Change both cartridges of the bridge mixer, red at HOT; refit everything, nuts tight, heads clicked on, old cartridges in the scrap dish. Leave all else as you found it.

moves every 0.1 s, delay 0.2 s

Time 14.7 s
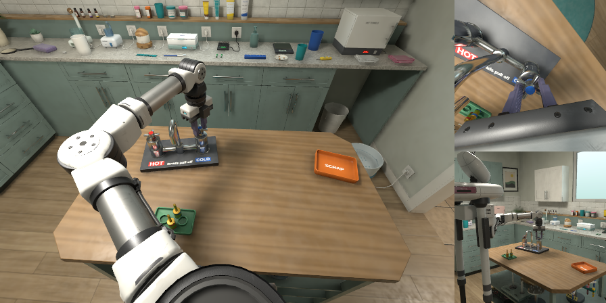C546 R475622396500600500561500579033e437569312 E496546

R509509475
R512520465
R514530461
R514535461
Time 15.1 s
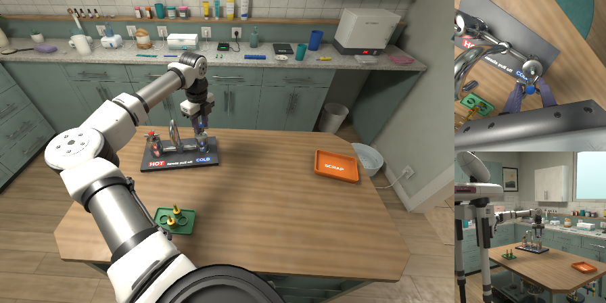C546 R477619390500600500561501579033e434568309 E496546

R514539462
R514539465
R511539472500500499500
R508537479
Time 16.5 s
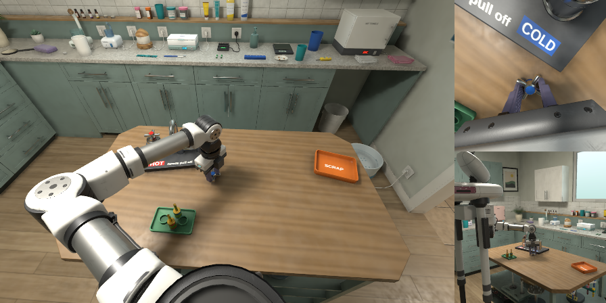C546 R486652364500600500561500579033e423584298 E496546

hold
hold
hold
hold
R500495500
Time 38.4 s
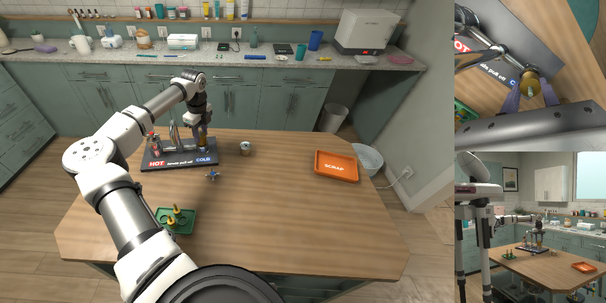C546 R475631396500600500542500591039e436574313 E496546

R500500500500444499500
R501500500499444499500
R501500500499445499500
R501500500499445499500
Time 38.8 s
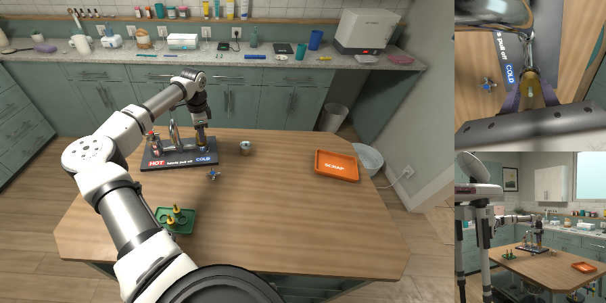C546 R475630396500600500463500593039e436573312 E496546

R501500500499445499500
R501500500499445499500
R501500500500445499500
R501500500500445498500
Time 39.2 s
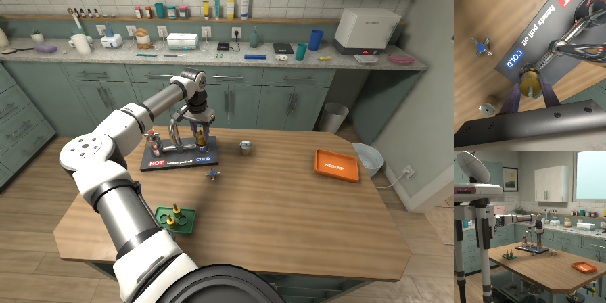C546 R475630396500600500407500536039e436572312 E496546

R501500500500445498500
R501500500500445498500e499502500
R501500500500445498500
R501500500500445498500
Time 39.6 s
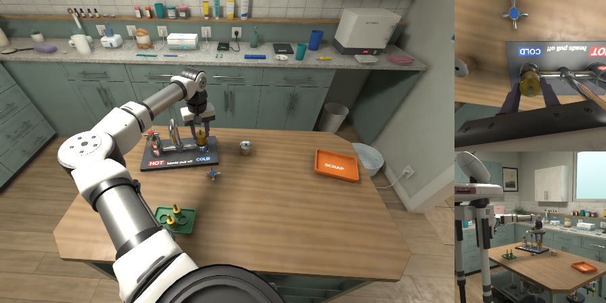C546 R475630396499600500410499456039e437571312 E496546

R501500501500445499500
R501500501500445499500
R501500500501445499500
R501500500500445499500
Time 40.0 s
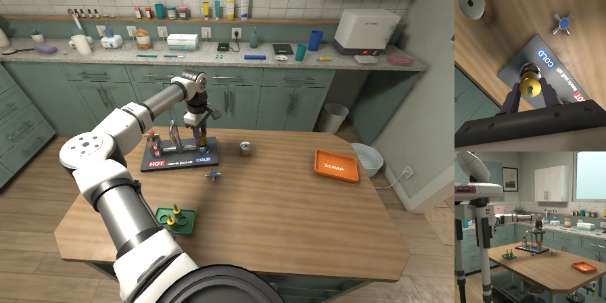C546 R475631396499600500470500404039e437571313 E496546

R501500500500445499500
R501500500500449499510
R501500500500468500509
R501500500500488500500
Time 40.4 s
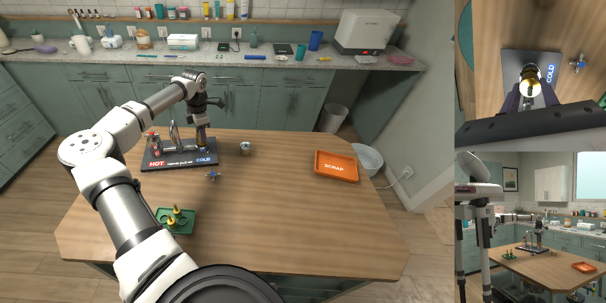C546 R475631396499600500550500413039e437570312 E496546

hold
hold
hold
R499500500500504500500
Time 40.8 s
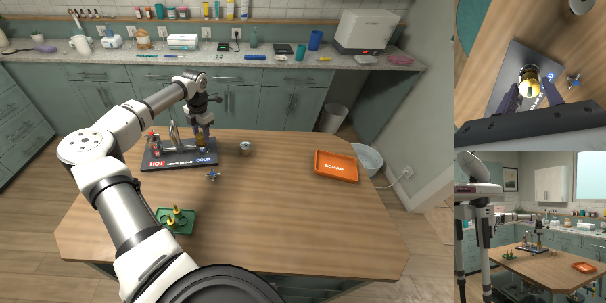C546 R475631396499600500573500431049e437569312 E496546

R499500500500523500500
R500500501500543500500
R500500501501553500500
R500500500501555500500e498507499
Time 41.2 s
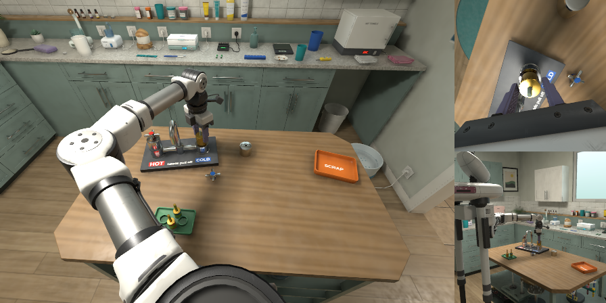C546 R475631396500600500562500421048e437569312 E496546

R500500499501555501500
R500501500500555501500
R500500500500555501500
R500500500500555500500
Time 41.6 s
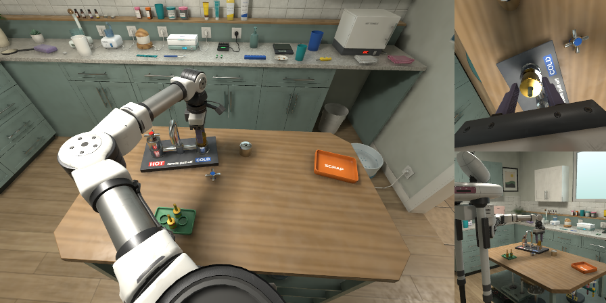C546 R475631396500600501487501401048e436571312 E496546

R500500500501555500500
R500500500501555500500
R500500500500555500500
R500500500500555501500
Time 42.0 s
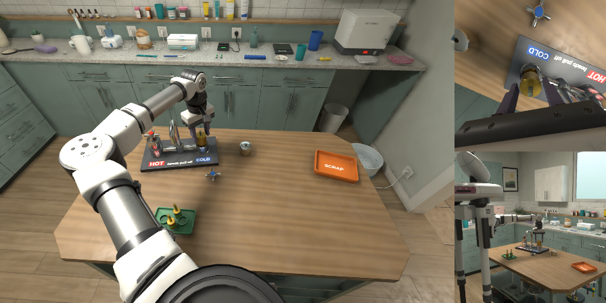C546 R475631396500600500418500442048e436572312 E496546

R500500500501555501500
R500500500501555500500
R500500500500555500500
R500500500500555501500
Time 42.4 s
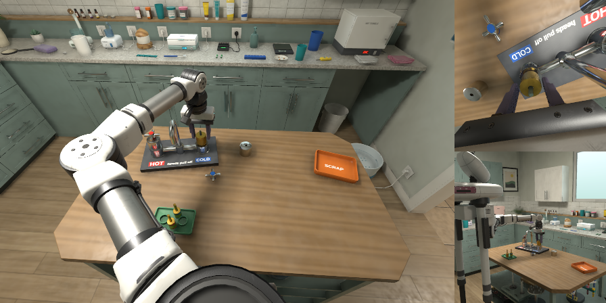C546 R475631396500600500402500520048e436573312 E496546

R500500500500555501500
R500500500500555500500
R500500500500555500500e500506500
R500500500501555501500
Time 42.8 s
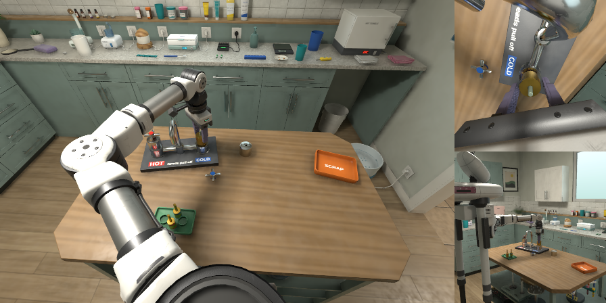C546 R475631396500600500448500585048e436573313 E496546

R500500500501555501500
R500500500500551500500
R500500500500532500500
hold
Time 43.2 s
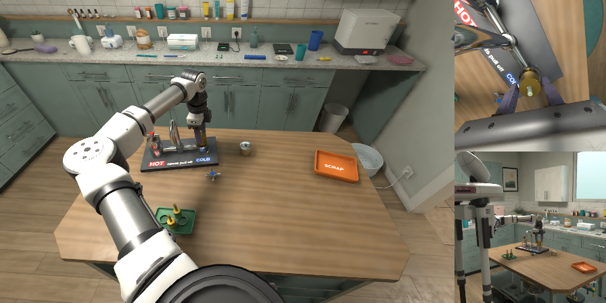C546 R475631396500600500527500596048e436575313 E496546

hold
R500500500500500500483
hold
hold
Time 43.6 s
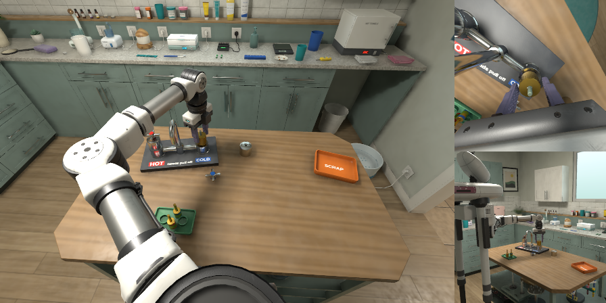C546 R475631396500600500553500585048e436575313 E496546

hold
hold
hold
R500500501500477500500
R500500501500454500490
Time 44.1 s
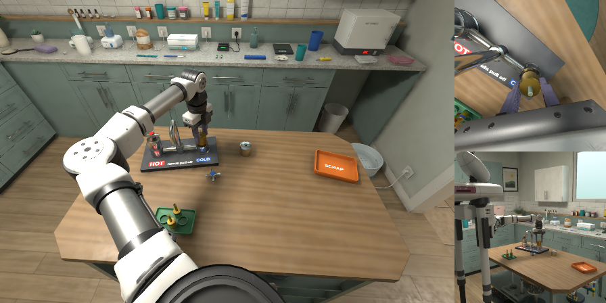C546 R475631396500600500553500585039e436575313 E496546

R500500501500446499500
R500500501500445499500
R500500501499444499500
R500500500499445499500
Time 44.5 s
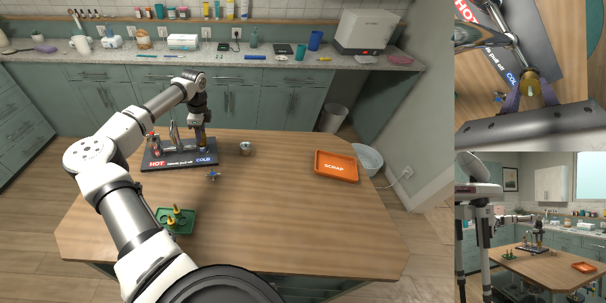C546 R475631396500600500503500600039e436574313 E496546

R500500500499445499500
R500500500499445499500
R501500500499445499500e501502501
R501500500500445499500
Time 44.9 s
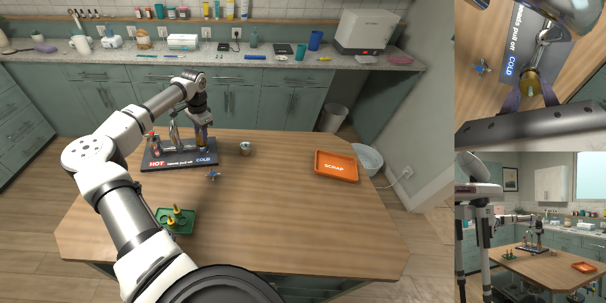C546 R475631396500600500429500570039e436573312 E496546

R501500500500445498500
R501500500500445498500
R501500500500445498500
R501500500500445498500
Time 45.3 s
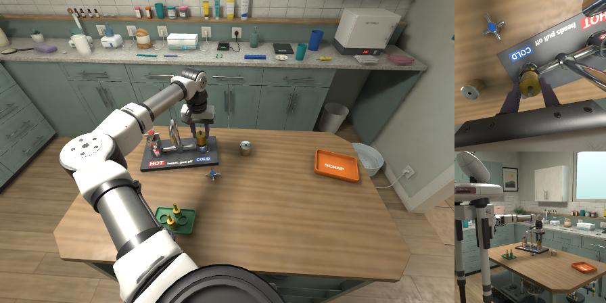C546 R475630396499600500400499496039e437572312 E496546

R501500500500445498500
R501500500501445498500
R501500500501445498500
R501500500501445499500e499501500
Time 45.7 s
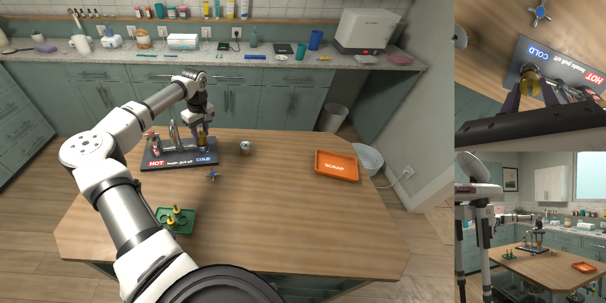C546 R475630396499600500435499424039e437571313 E496546

R501500500501445499500
R501500500501445499500
R501500501501445499500
R501500501500449499500
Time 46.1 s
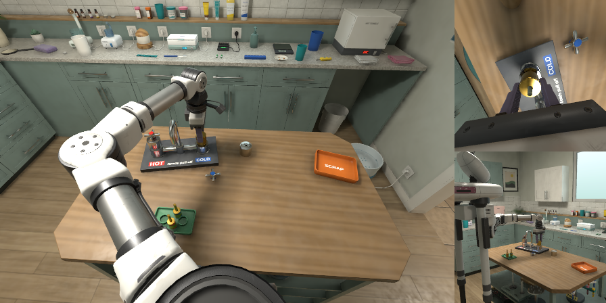C546 R475630396499600500511500401039e437571313 E496546

R501499500500468500500
R501497500500488500500
hold
hold
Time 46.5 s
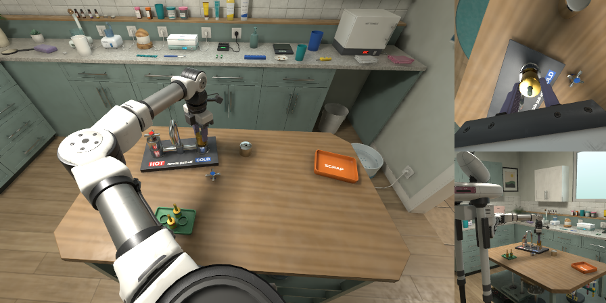C546 R475630396499600500571500429039e437569313 E496546

hold
R500489500
R500477501
R500465500
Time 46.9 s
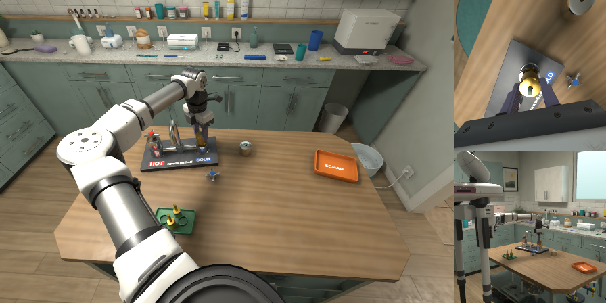C546 R475630396499600500572500431039e437569313 E496546

R501460499500501500500
R505467497500505500500
R513482493500510500500
R524502488500512500500
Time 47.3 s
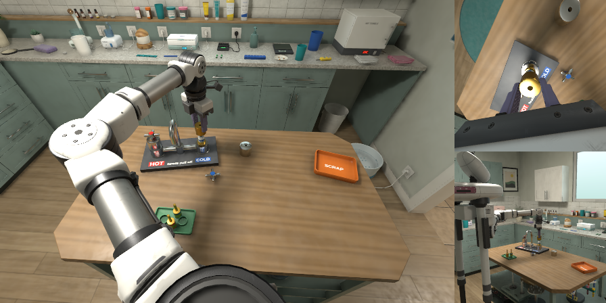C546 R475616396500600500572500430039e438562312 E496546

R533518484500512500500
R537531481500512500500
R538537481500513500500e501519505
R536541482500513500500e503522507
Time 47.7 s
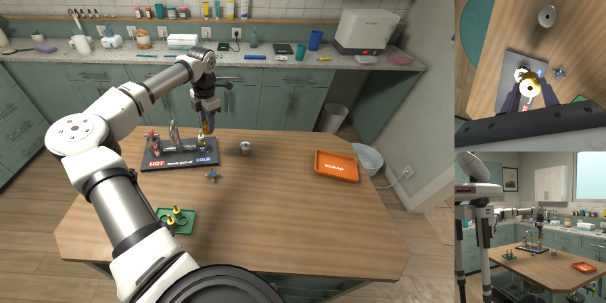C546 R485615391500600500560500420039e438561312 E496546

R533542483500512500500
R527542486500512499500
R521540490500512499500
R511532495
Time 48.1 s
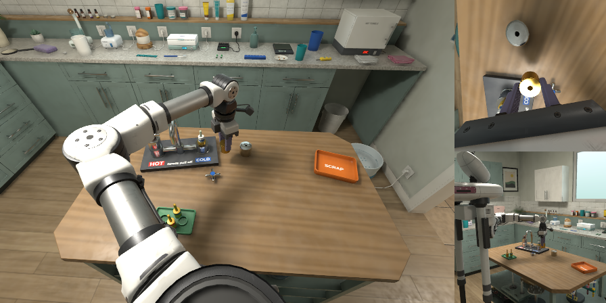C546 R500633383499600500544501410039e439570314 E496546

R504522498500502500515
R500511500
hold
hold
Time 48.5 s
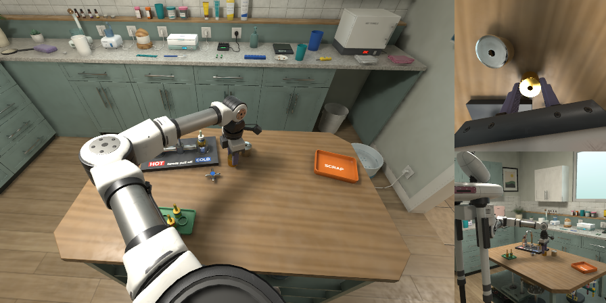C546 R505647380499600500534500406039e441577316 E496546

hold
hold
R500488500
R498475501500500500484
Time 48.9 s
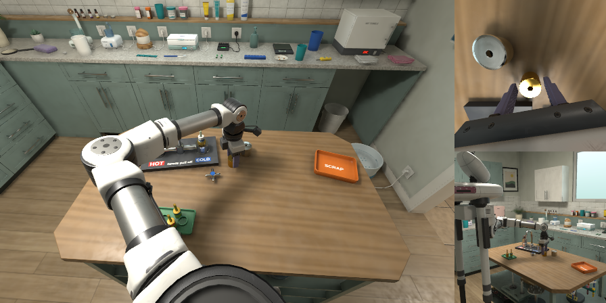C546 R505648380500600500533500406054e441577316 E496546

R492464504
R485460507
R476462512
R469466515
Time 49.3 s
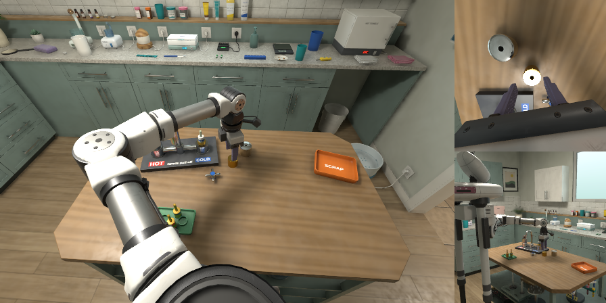C546 R503636381500600500534500406054e440572316 E496546

R464471518
R462476519
R461484520
R463492519
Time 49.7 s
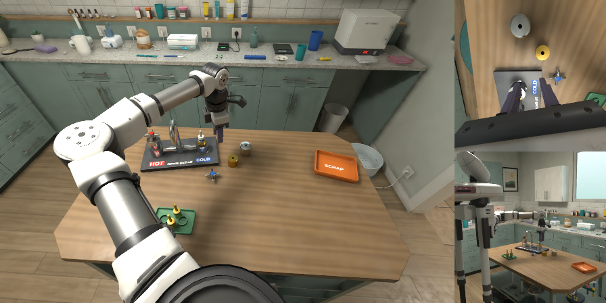C546 R490622388500600500534500406038e438565313 E496546

R472505514
R483517509
R492523504e498515501
R498523501
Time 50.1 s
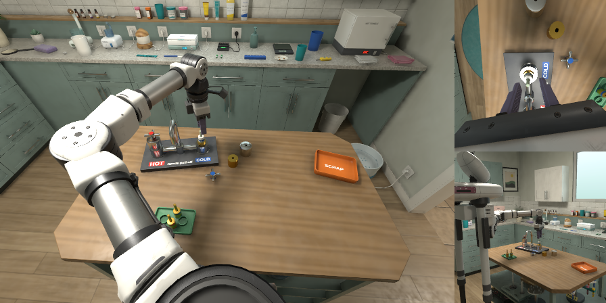C546 R476621395500600500533500406038e437564312 E496546

R500518500
R500511500
R501506500
hold
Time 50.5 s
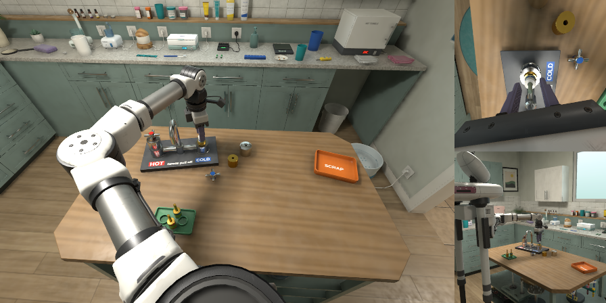C546 R475629396500600500533500406038e437570312 E496546

R500500500
R500499500500500500481
hold
R500500500
hold
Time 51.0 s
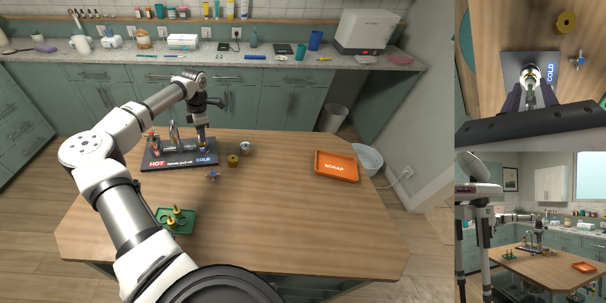C546 R475630396500600500533500406038e437571312 E496546

hold
hold
R500500500500500500496
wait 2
R500492500
R499483500
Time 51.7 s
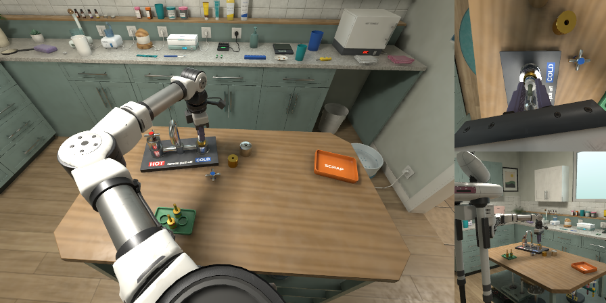C546 R475630396500600500534500406022e437571312 E496546

R499474500
R501471500500501500500
R506478501500503501500
R513490502500506501500
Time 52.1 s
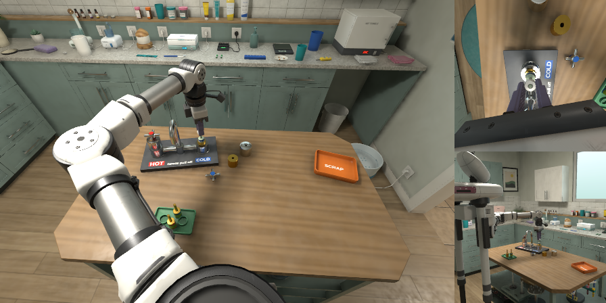C546 R475622396500600500533500406022e437567312 E496546

R523505503500507500500
R530518504500507500500
R534529505500507500500
R534535505500507500500
